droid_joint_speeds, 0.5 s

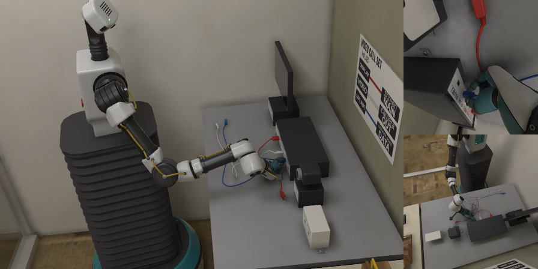R joints 24 27 83 63 -67 140, 619 -301 43, 80 60 -2, -8 8 -99, 0, tips 13 38 123, 16 60 126, 6 45 62, -10 43 56, -22 41 51. Torso joints 319. Base. Camera 99 -1639 1192, 13 81 -57, 97 -22 -10

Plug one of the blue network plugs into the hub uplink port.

[-0.05, 0.02, 0.04, 0.01, 0.00, 0.02, 1.00, -0.001, -0.014, 0.007, -0.003, 0.016, 0.011, 0.000, 0.000, 0.000, 0.000, 0.000, 0.000, -0.001, 0.002, -0.004, 0.000, 0.000, 0.000, 0.000]
